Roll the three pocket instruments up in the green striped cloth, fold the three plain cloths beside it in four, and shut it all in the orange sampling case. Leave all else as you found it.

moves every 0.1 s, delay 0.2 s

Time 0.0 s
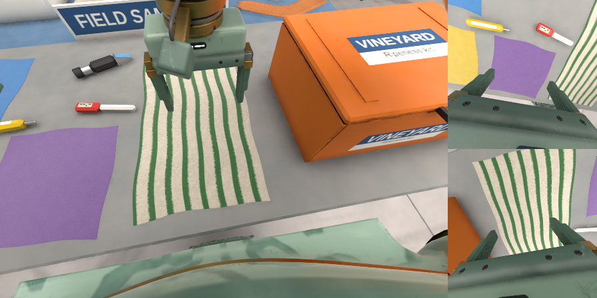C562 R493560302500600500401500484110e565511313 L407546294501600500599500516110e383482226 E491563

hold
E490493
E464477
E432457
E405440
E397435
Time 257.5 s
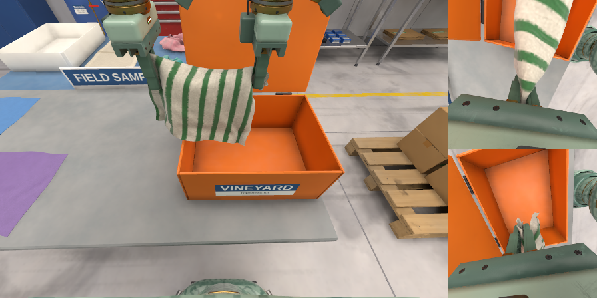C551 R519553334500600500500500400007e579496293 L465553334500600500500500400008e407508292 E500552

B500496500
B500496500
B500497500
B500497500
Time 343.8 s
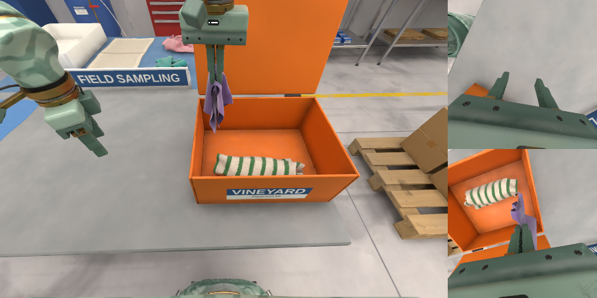C551 R497555339500600500400500504003e556498296 L430579315500600500451500587054e376517267 E500552

R499525504
R498528503
R498530502
R498531501
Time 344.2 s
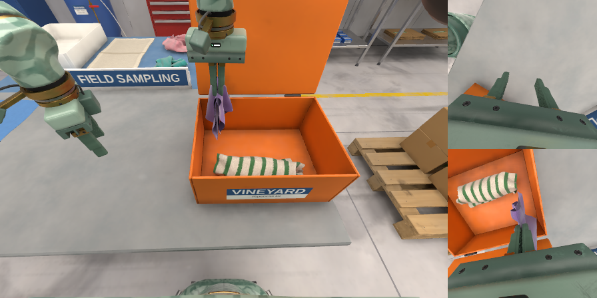C551 R497566342500600500400500503003e556504299 L430579315500600500451500587054e376517267 E500552

R498530501500499500500
R498529501
R499527500501499501500
R502524500501499502500
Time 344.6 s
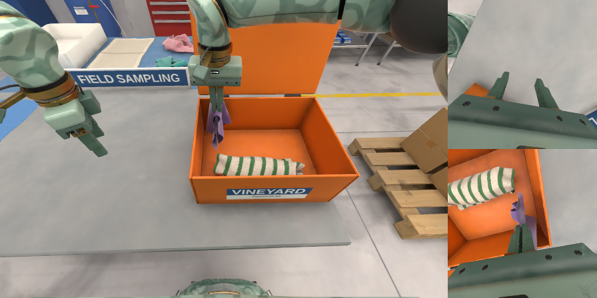C551 R496579342500600499400500502003e555511302 L430579315500600500451500587054e376517267 E500552

R504522499500500504500
R507519499500500505500
R509514500500500505500
R514509500500500506500
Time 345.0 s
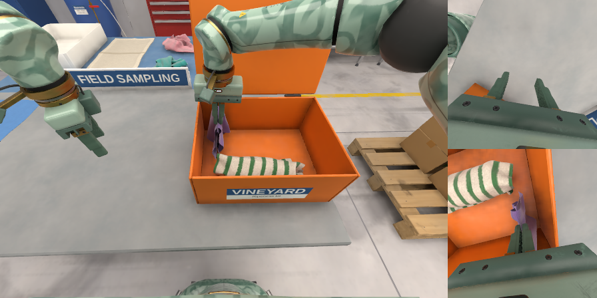C551 R498589342495600500400495502003e560517304 L430579315500600500451500587054e376517267 E500552

R518507499500500507500
R522507499501500507500
R522507499501500507500
R520507499500500507500
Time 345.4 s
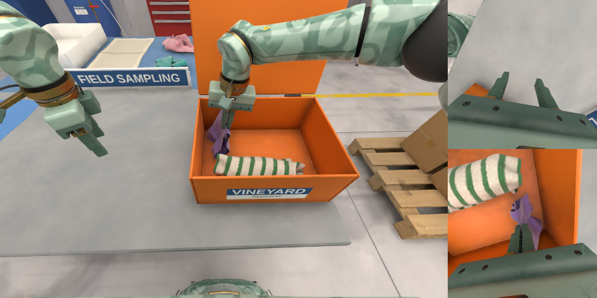C551 R505593342486599500401486502003e572520304 L430579315500600500451500587054e376517267 E500552

R519508499499500507500
R519509499500500508500
R519509499500500508500
R519510499500500508500
